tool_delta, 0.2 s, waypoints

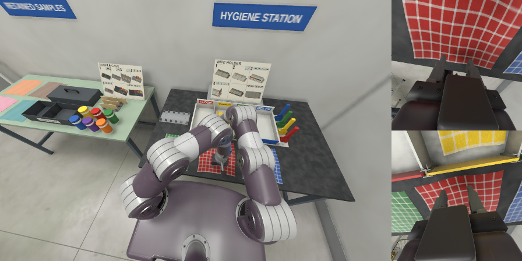R 163 820 496, 0 100 0, 99 0 -13, 50. L 139 818 299, -1 100 0, 99 1 -14, 50. Base. Camera 866, 0 82 58, 100 0 0

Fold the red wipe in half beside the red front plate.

R501500521 L500501520500500500500
